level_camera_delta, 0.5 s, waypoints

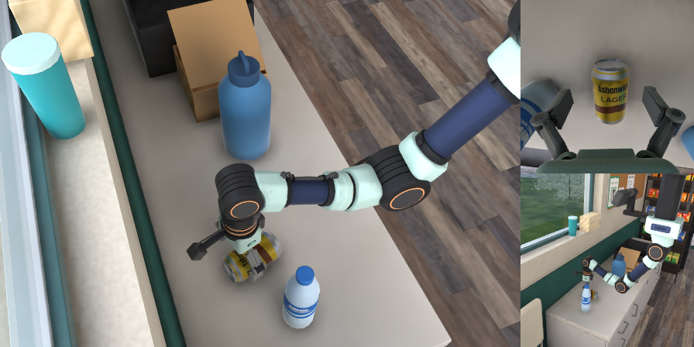R -42 911 434, -3 100 -2, -60 0 80, 96. Camera 992, 0 82 57, 100 0 0

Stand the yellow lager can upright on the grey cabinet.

R501546506527504463500
